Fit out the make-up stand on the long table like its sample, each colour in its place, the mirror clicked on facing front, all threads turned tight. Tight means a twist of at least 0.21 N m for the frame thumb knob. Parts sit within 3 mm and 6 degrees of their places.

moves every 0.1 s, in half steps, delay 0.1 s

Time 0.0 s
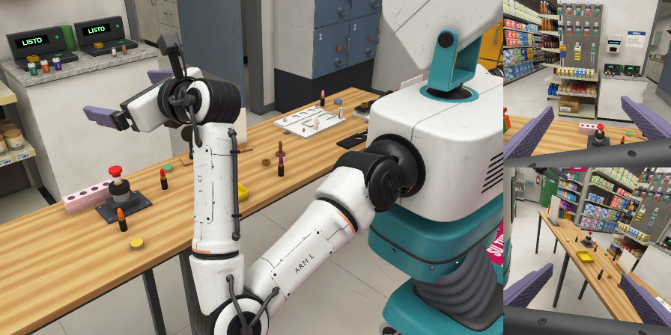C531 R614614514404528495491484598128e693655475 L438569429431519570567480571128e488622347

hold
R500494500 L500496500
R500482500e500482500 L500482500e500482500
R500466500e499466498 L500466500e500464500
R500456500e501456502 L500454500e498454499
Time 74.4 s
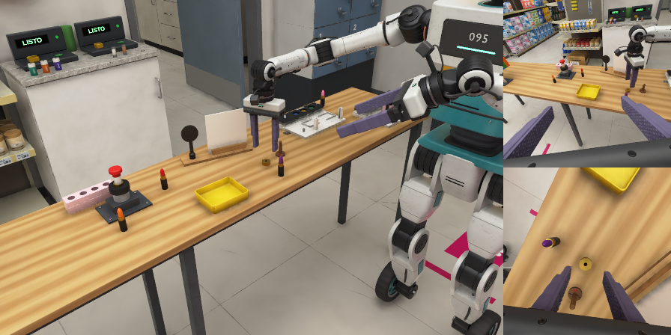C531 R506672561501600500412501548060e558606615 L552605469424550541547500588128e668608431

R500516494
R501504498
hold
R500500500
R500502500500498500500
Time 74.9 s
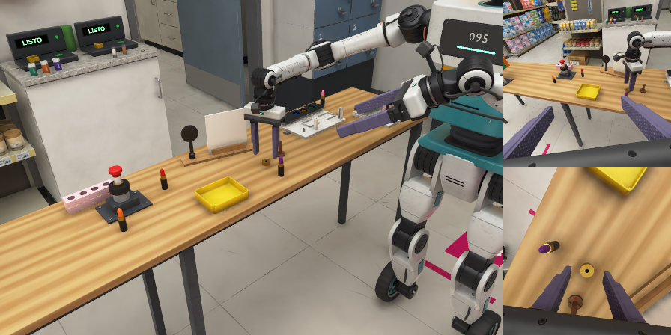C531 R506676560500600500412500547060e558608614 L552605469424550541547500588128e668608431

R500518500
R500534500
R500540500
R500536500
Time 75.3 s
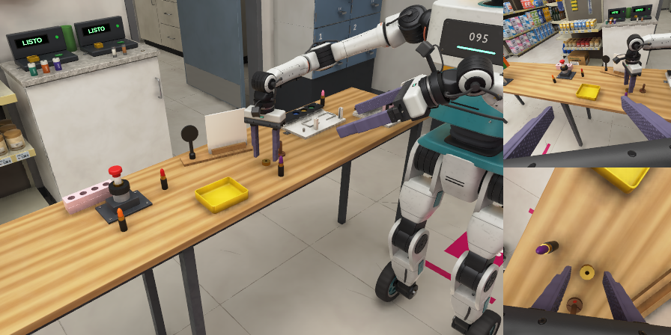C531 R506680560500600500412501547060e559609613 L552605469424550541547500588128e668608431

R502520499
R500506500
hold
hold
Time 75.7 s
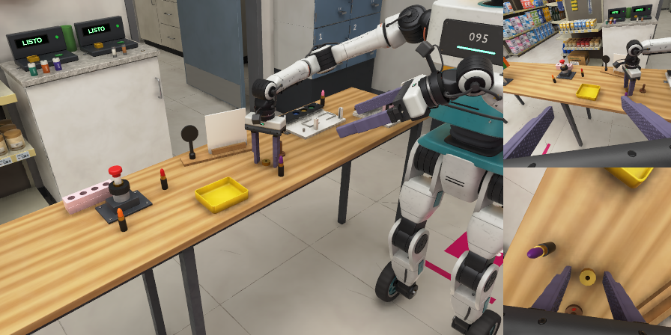C531 R506685560500600500412500547060e559611612 L552605469424550541547500588128e668608431

R500498500499500502460
R500498500499500502460
R500500500500500500460
hold
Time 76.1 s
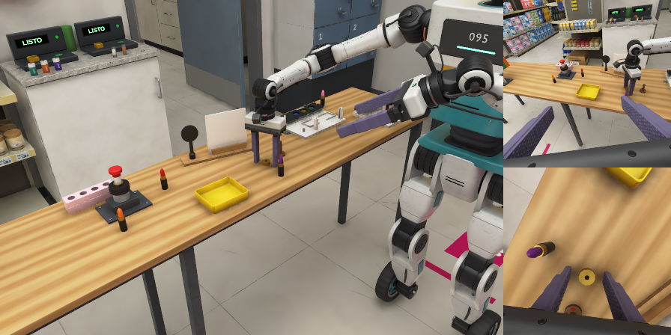C531 R506685560499600500412500547060e559611613 L552605469424550541547500588128e668608431

hold
R500500500500500500479
hold
hold
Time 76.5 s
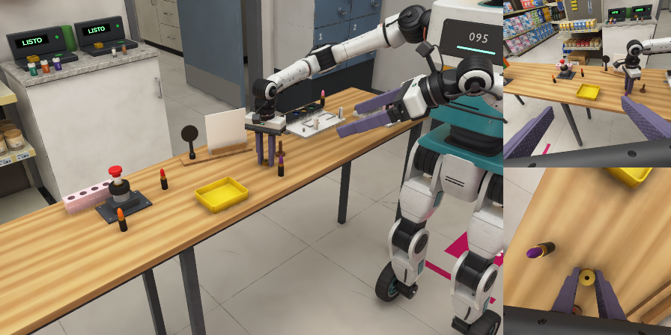C531 R506685560500600500412500547029e559611613 L552605469424550541547500588128e668608431

R500498500
R500486500
R500470500
R500458500
R502452501
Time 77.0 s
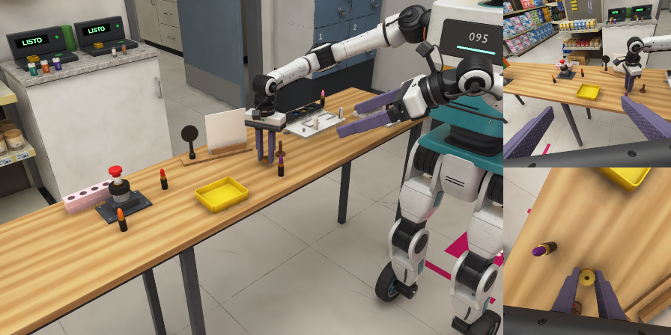C531 R506680560500600500411500547029e559610613 L552605469424550541547500588128e668608431

R502458501
R500470500
R500486500
hold
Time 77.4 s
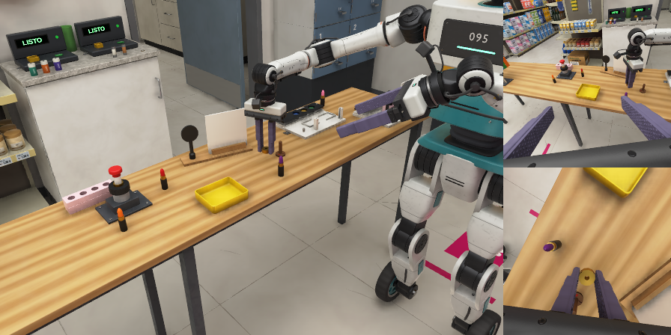C531 R506672560500600500412500547029e558607615 L552605469424550541547500588128e668608431

hold
R505484514502504501500
R508470531502510501500
R514466554500518500500
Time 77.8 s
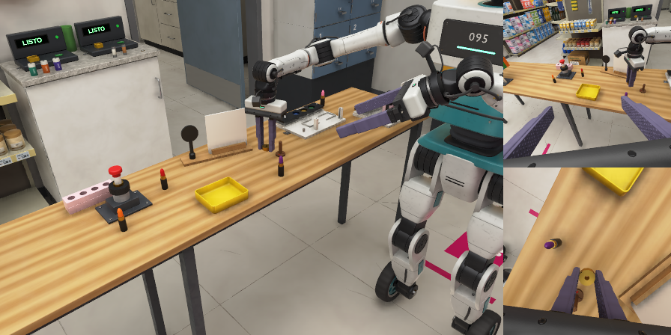C531 R507670562499600501413499549029e558606616 L552605469424550541547500588128e668608431

R522470572498524499500
R524480587498530499500
R526494594501532498500
R527500597501532498500
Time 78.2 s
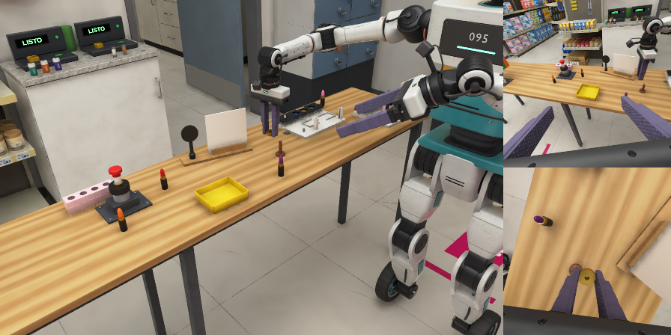C531 R511665579499600500424499565029e564598631 L552605469424550541547500588128e668608431

R527500597500532500500
R527498597500532500500
R527498597501532498500
R527500599501532498500
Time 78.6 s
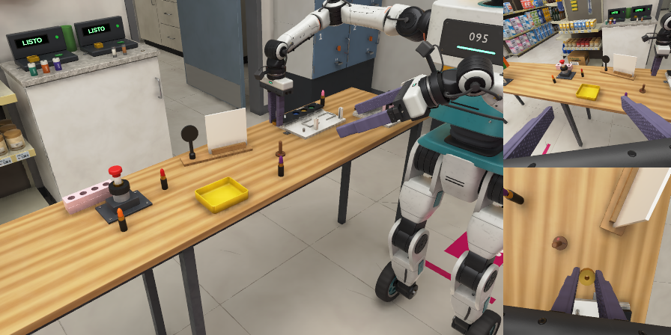C531 R517665601499600500443499582029e573578644 L552605469424550541547500588128e668608431

R527500599500532500500
R527498599500532500500
R527498597500532500500
R525500590500530500500
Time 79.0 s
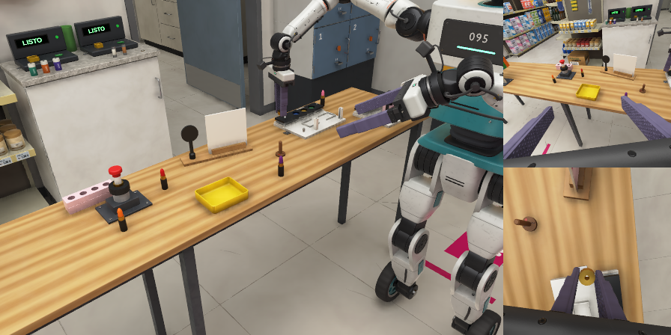C531 R523665623500600500465500594029e581558648 L552605469424550541547500588128e668608431

R521500581501526498500
R514506556501518498500
R508512531500504500500
R505512514502462501500
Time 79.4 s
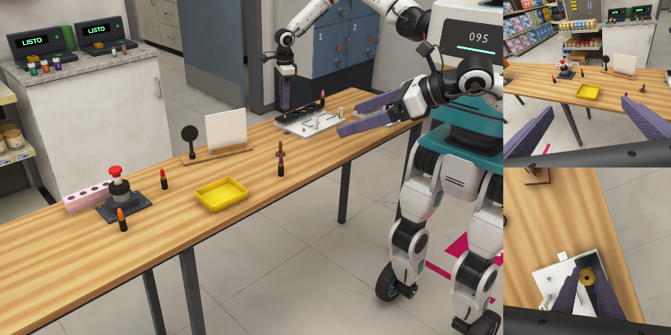C531 R527666638500600499481501598029e586552649 L552605469424550541547500588128e668608431

R501506502502422501500
R501504498500406500500
R500504500500404500500
R500506500500402500500
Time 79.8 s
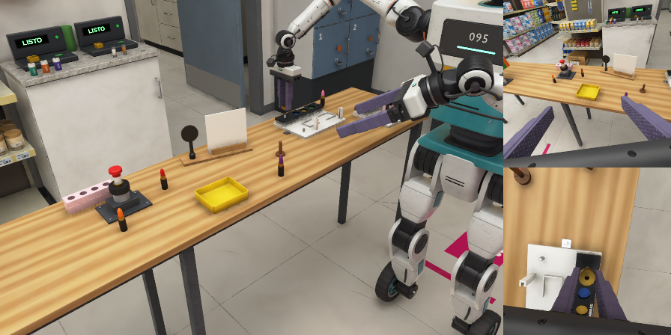C531 R528667639500600500431500572029e587554650 L552605469424550541547500588128e668608431

R500506500501402498500
R500504500501402498500
R500502500500402500500e506514508
R500504500500402500500
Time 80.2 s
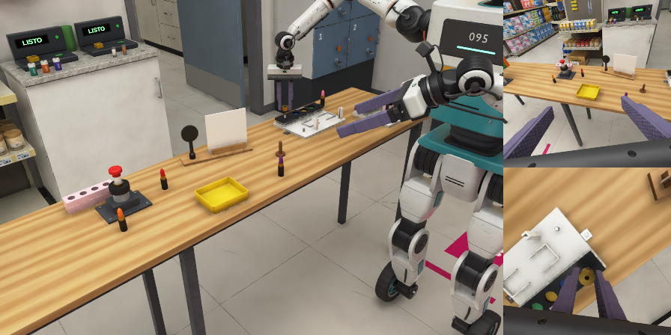C531 R528668639500600500401500514029e587557651 L552605469424550541547500588128e668608431

R500504500500402500500
R500504500500404500500
R501504498500404500500
R500504500500402500500
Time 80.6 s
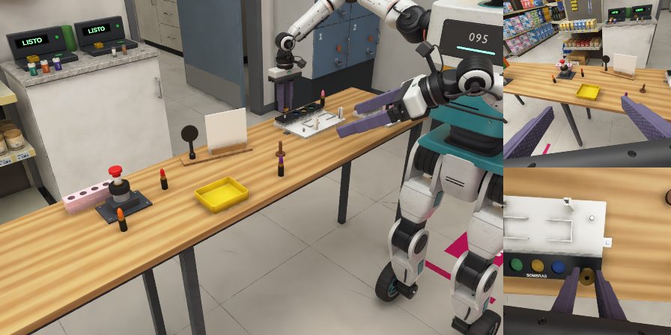C531 R528669639500600500424500436029e588559652 L552605469424550541547500588128e668608431

R500504500500402500500
R500504500500402500500
R500504500500408500500
R500502500500444500500
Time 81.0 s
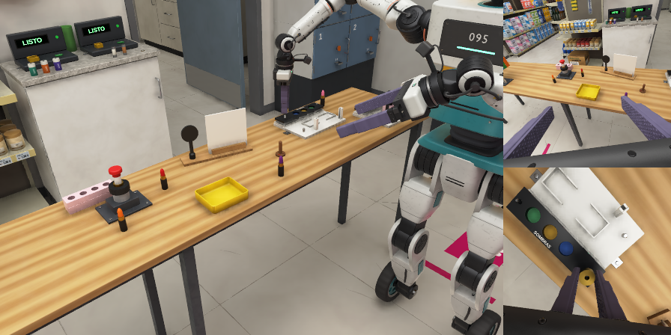C531 R528670638500600500488500401029e588560653 L552605469424550541547500588128e668608431

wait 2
R500500500500500500500
hold
R500502500
R501510502
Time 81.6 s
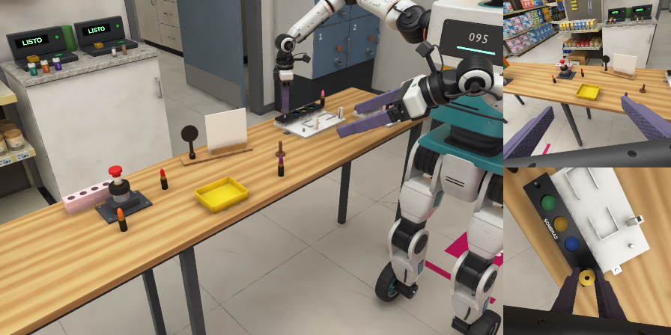C531 R528670638500600500504500400029e588561653 L552605469424550541547500588128e668608431

R501520502
R502522501
R500516500
R500508500
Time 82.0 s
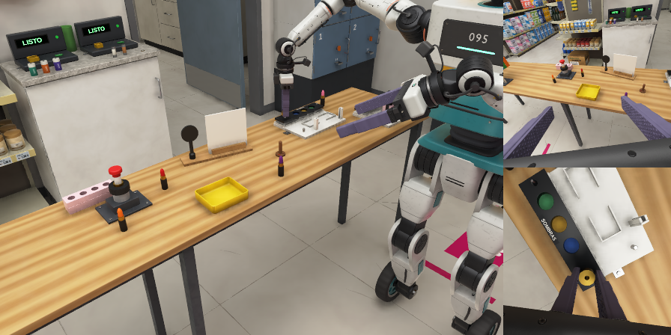C531 R528674639500600500504500400029e587562653 L552605469424550541547500588128e668608431

hold
hold
R498502499500544500500
R498502499500590500500e500500500
R498502501500604500500
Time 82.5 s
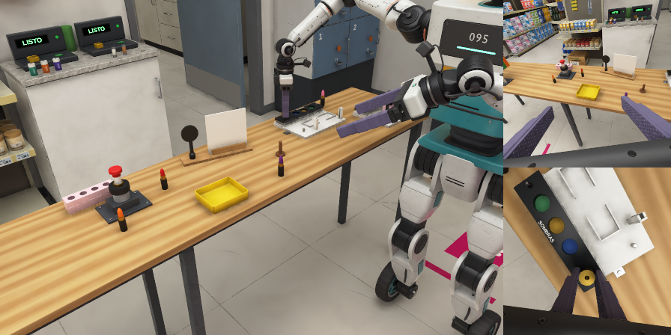C531 R528675639500600500500500400029e587562653 L552605469424550541547500588128e668608431

R499502502500606500500
R499502502502606501500
R499502502500606500500
R499502502500606500500
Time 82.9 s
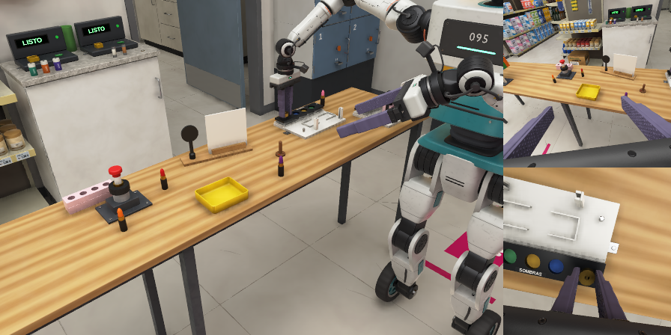C531 R528675639500600500422500438029e586561652 L552605469424550541547500588128e668608431

R499502502500606500500e498500499
R499502502500606500500
R501502502500606500500
R501502502500606500500
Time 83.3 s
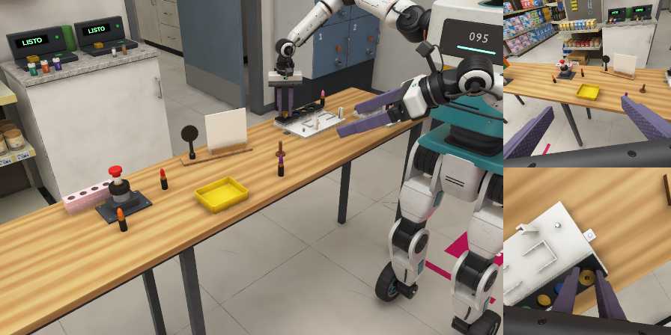C531 R528675638500600500401500514029e585561651 L552605469424550541547500588128e668608431

R501502502500606500500
R501502502500606500500
R503502503500606500500
R504502501500604500500
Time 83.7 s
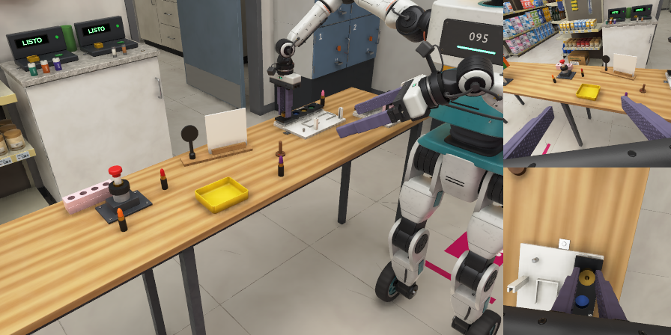C531 R527675639500600500443500582029e584559650 L552605469424550541547500588128e668608431

R504502501500604500500
R504502501500606500500e497498497
R504502501500606500500
R504502499498606499500
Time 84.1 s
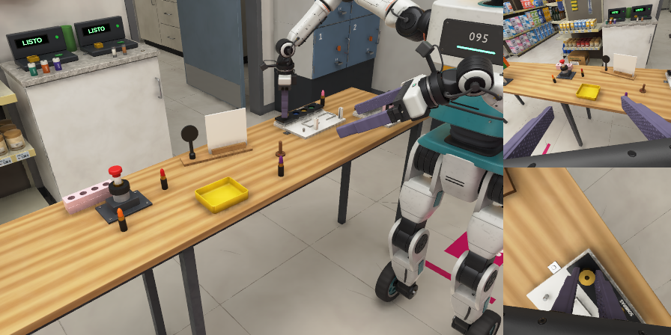C531 R527675639499600500520500598029e583557649 L552605469424550541547500588128e668608431

R504502499498606499500
R502502499498606499500
R502502499498606499500
R502502499498604499500
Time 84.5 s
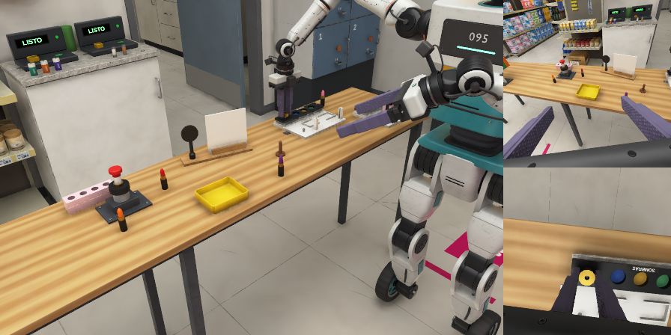C531 R527675639499600500579500561029e582555647 L552605469424550541547500588128e668608431

R502502499498604499500
R501502498500606500500e492494492
R501502498500606500500
R501502498500606500500
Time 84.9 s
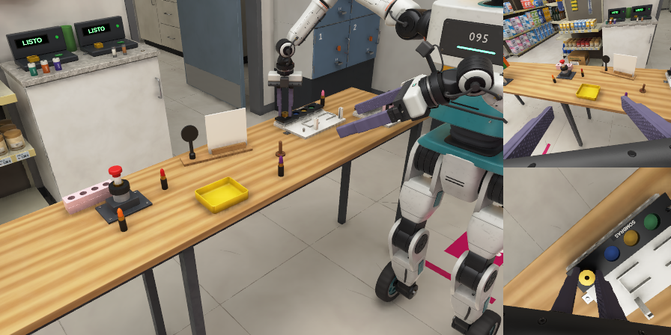C531 R528675639500600500597500475029e580553645 L552605469424550541547500588128e668608431

R501502498500606500500
R499502498499604502500
R499502498500598500500e477482469
R498502499500560500500
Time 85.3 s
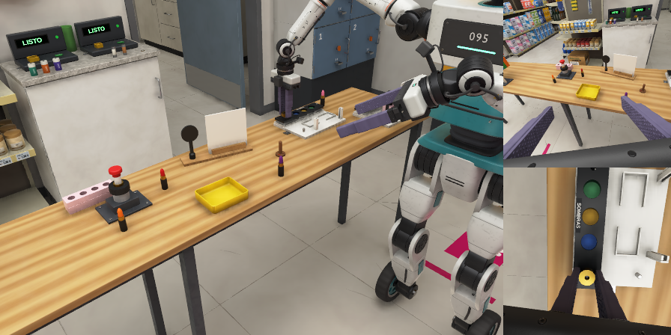C531 R528675639500600500548500412029e577550641 L552605469424550541547500588128e668608431

R498502499499520502500
hold
hold
R498502499500498500510
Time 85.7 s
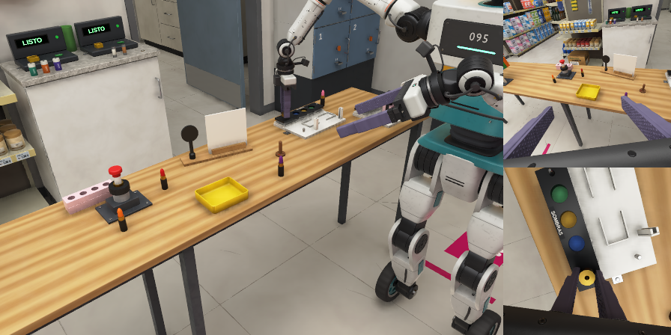C531 R528675639500600500522500403029e575549638 L552605469424550541547500588128e668608431

R498502499500498500509
hold
hold
R500500500500492500500e495498495
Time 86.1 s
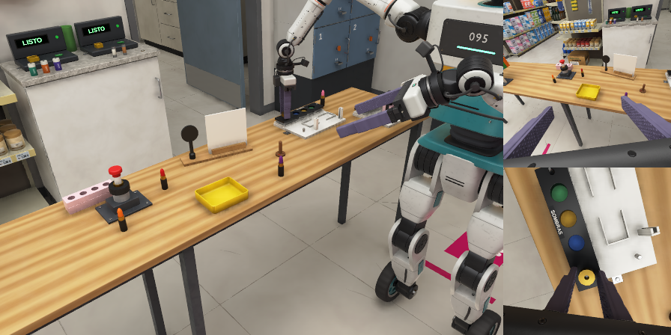C531 R528675639500600500523500403038e575549638 L552605469424550541547500588128e668608431

R500500500500454500500e497498495
R498500501500414500500
R500500500500396500500
R502500501500394500500
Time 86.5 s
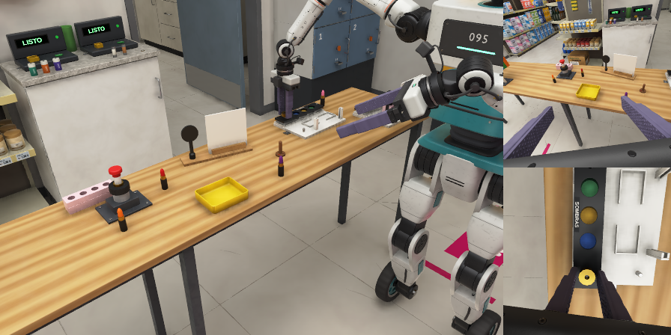C531 R528675639500600500555500416038e575549638 L552605469424550541547500588128e668608431

R500500500500392500500
R500500500500392500500
R500500500500394500500
R502500501500394500500
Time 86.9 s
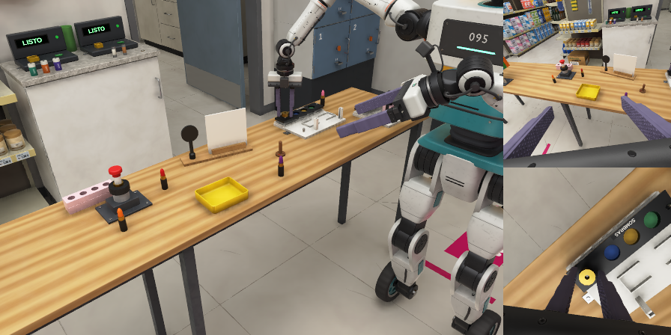C531 R528675639500600500600500494038e578552643 L552605469424550541547500588128e668608431

R500500500500394500500
R500500500500394500500
R498500501500394500500
R499500502500394500500
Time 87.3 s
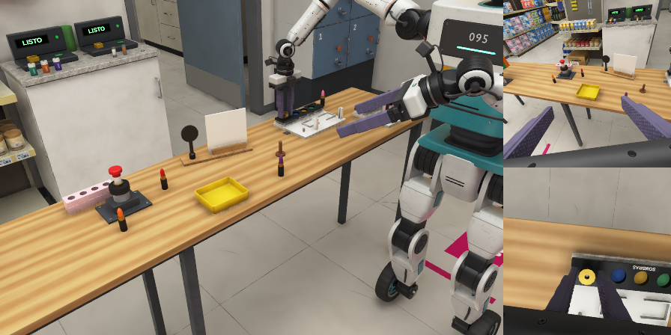C531 R528675639500600500579500561038e580554646 L552605469424550541547500588128e668608431

R500500500500394500500
R501500498500392500500
R501500498500392500500
R500500500500394500500
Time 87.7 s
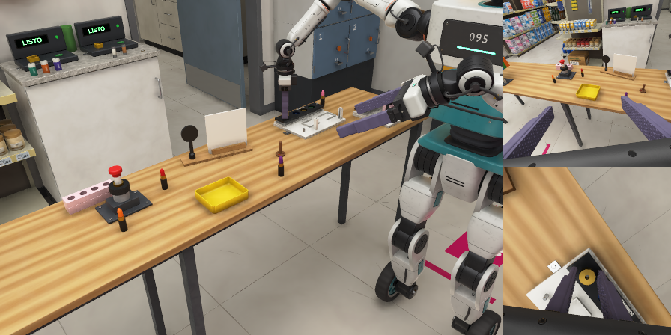C531 R528675639500600500499500600038e582556648 L552605469424550541547500588128e668608431

R500500500500394500500
R499500502500394500500
R500500500500394500500
R500500500500394500500e509512511
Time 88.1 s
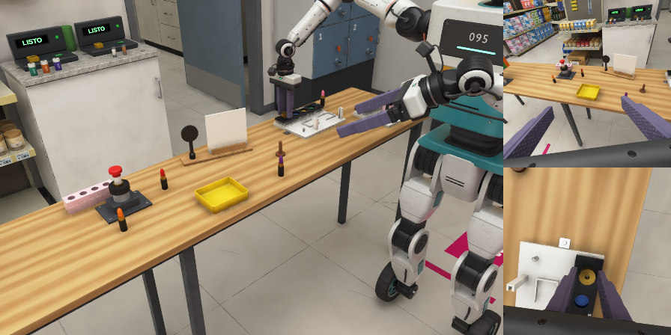C531 R528675639500600500426500568038e583558649 L552605469424550541547500588128e668608431

R500502500500394500500
R500502500500394500500
R502500501501392498500
R500498500500392500500
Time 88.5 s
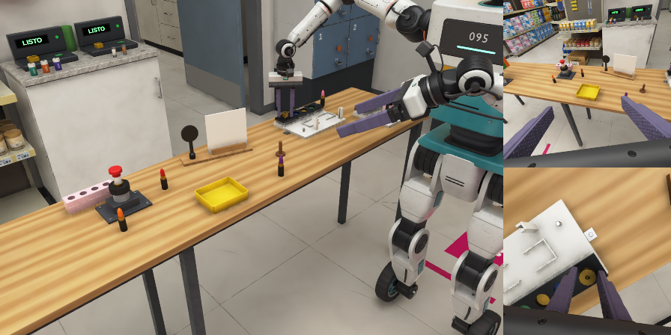C531 R528675639500600500400500492038e585560651 L552605469424550541547500588128e668608431

R500500500500394500500
R500500500500394500500
R500500500500394500500
R500500500500400500500
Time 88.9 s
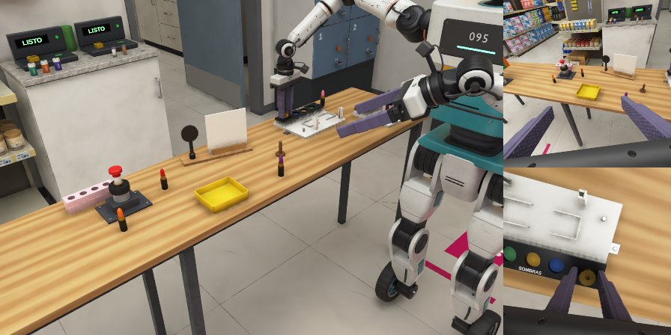C531 R528675639500600500438499421038e586561652 L552605469424550541547500588128e668608431

R500500500500438500500
hold
hold
R500500500500500500481
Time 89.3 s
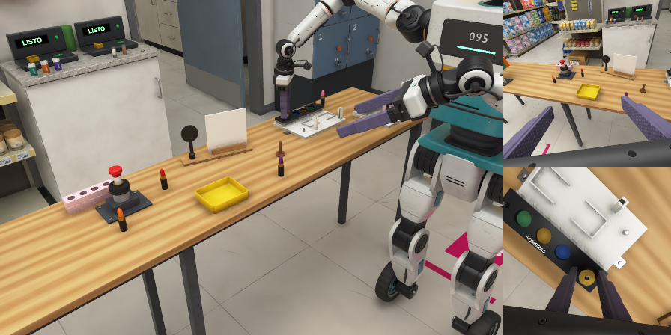C531 R528675639500600499471499404038e586561652 L552605469424550541547500588128e668608431

hold
hold
hold
hold
hold
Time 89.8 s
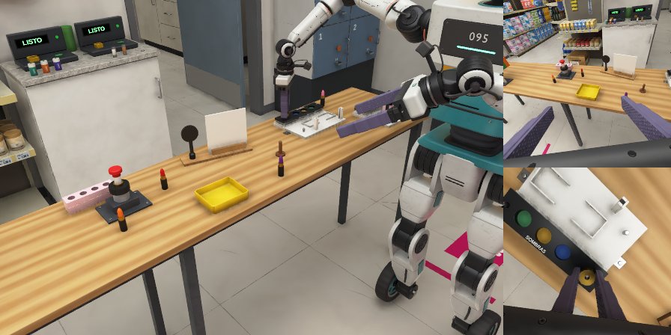C531 R528675639500600499472499404028e586561652 L552605469424550541547500588128e668608431

R500500500500508500500
R500500500500546500500
R500500500501586498500e500502500
R500500500501604498500
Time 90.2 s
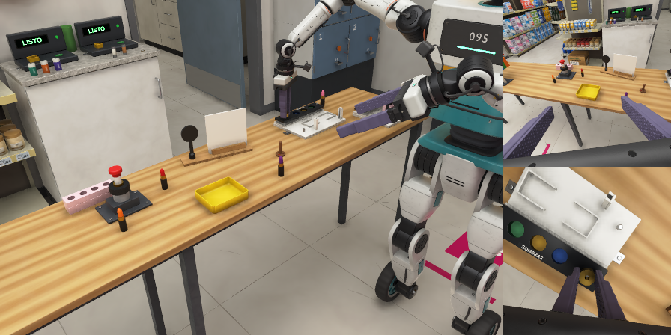C531 R528675639499600499457499410027e586561652 L552605469424550541547500588128e668608431

R500500500500606500500
R499500502500606500500
R499500502500608500500
R501500502502608501500
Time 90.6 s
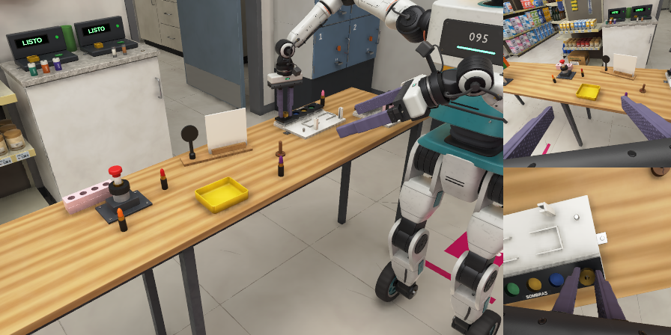C531 R528675639500600500402500478027e585561651 L552605469424550541547500588128e668608431

R502500501500606500500
R502500501500606500500
R502500501500606500500
R502500501500608500500e497496497
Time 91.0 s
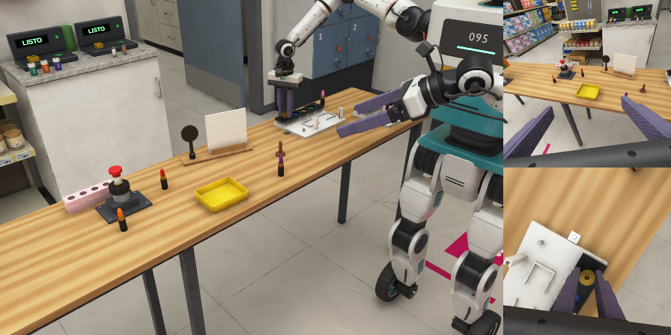C531 R528675639500600499418500557027e584559650 L552605469424550541547500588128e668608431

R502500501500608500500
R502500501500606500500
R502500501500606500500
R502500501500606500500
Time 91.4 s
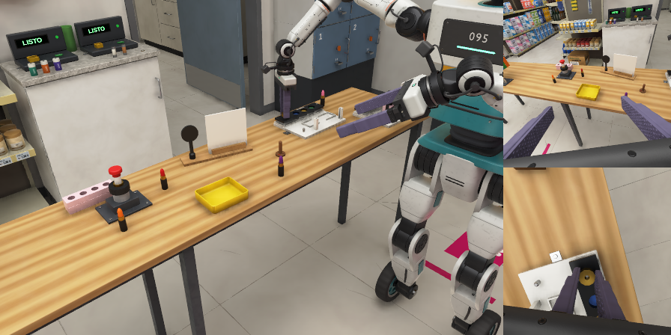C531 R528675639499600500486500599027e583557649 L552605469424550541547500588128e668608432

R502500501500606500500
R502500501500608500500
R502500501500608500500e495494495
R502500501500606500500
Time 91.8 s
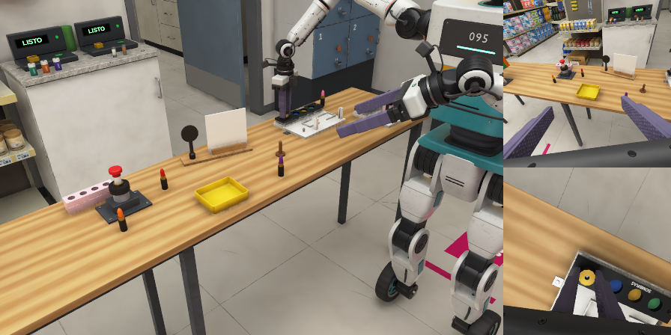C531 R528675639500600500563500578027e581555646 L552605469424550541547500588128e668608431

R502500501500606500500
R502500501500608500500
R501500498500608500500
R501500498500606500500
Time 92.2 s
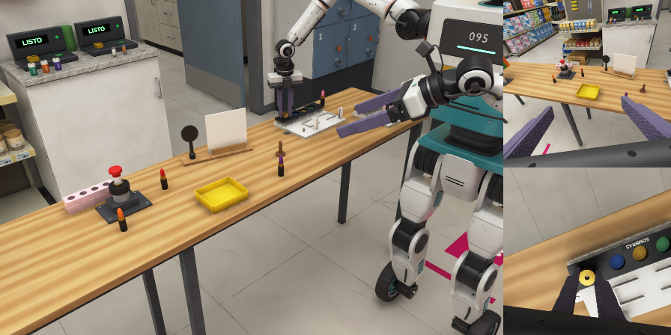C531 R528675639500600500600500507027e579553644 L552605469424550541547500588128e668608431

R500500500500606500500
R500500500500606500500
R500500500499606502500
R500500500500608500500
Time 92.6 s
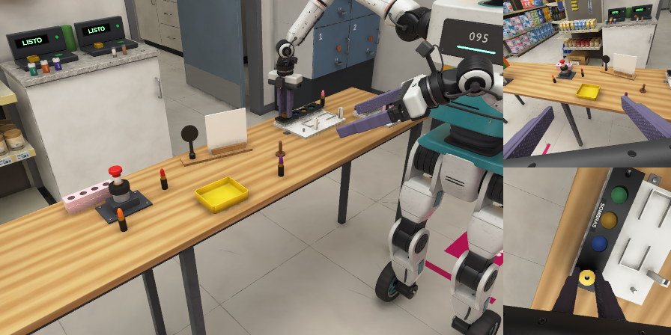C531 R528676639500600500573500432027e576551640 L552605469424550541547500588128e668608431

R500500500500600500500e477484465
R500500500500560500500
R500500500500520500500
hold
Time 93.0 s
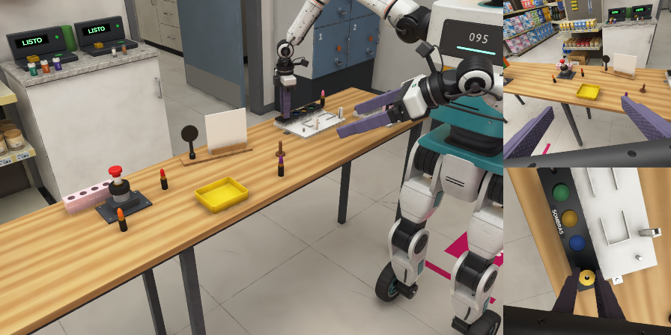C531 R528676639500600500523500403027e572548635 L552605469424550541547500588128e668608431

hold
R500500500500500500511
hold
hold
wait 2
